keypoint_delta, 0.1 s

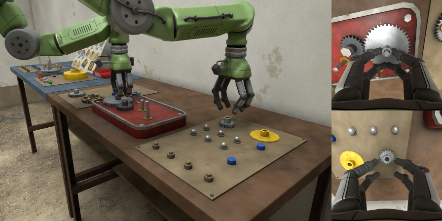R 200 236 723, 0 100 0, -63 0 78, 36, tips 18 -26 147, 18 26 147, -18 26 147, -18 -26 147. L -163 241 889, 0 100 0, -46 0 89, 15, tips 18 15 146, 18 -16 146, -18 -4 142, -18 6 142. Base. Camera 1082, 0 32 95, 100 1 0

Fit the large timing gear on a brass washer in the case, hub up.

R500500500t500500500i500500500m500500500r500500500 L500501500506499487492499513t500488495i500520492m500512494r500488494 B500500500
